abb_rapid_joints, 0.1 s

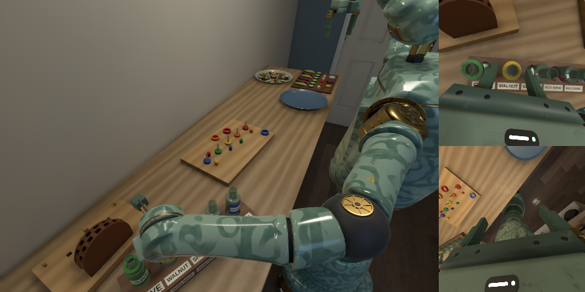R joints 164 57 -115 107 -106 149 -156, 310 -302 461, 0 0 -100, -56 -83 0, 110. L joints 117 90 -120 63 -82 75 -79, 421 670 143, 47 -19 -86, -40 -92 -1, 56. Torso joints 382. Base. Camera 131 814 653, 47 -64 -61, -82 -58 -2
T_ROB_R: MoveAbsJ [164.3,56.9,-115.0,106.5,-105.8,148.7,-155.9], vmax, fine, tool0;
T_ROB_R: g_MoveTo 110.0;
T_ROB_L: MoveAbsJ [116.9,89.9,-120.1,63.3,-82.3,75.3,-79.1], vmax, fine, tool0;
T_ROB_L: g_MoveTo 56.0;
Set_torso [381.7];
Set_base [0.0,0.0,0.0];

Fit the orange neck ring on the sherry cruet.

T_ROB_L: MoveAbsJ [119.0,89.6,-116.6,67.4,-88.9,79.1,-73.8], vmax, fine, tool0;
Set_base [-0.1,0.1,0.0];
